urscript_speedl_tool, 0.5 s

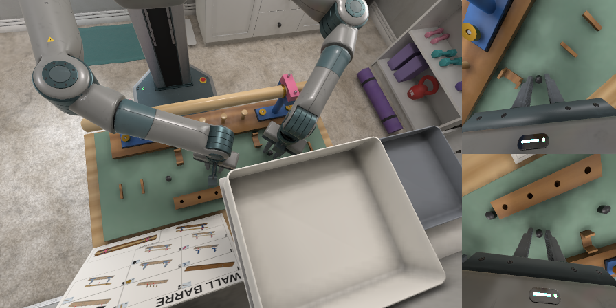R 24 744 184, 0 100 0, -97 0 26, 33. L 237 744 249, 0 100 0, 87 0 -50, 33. Base. Camera 772, 11 95 30, 99 -11 0

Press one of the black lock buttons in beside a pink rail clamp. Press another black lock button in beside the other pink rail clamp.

speedl(in_tool([0.002, -0.001, -0.024, -0.01, 0.00, 0.00]), a=5) # right
rq_move(255) # right
speedl(in_tool([-0.001, -0.002, -0.027, -0.01, 0.00, 0.00]), a=5) # left
rq_move(255) # left
set_base([0.000, 0.000, 0.000])
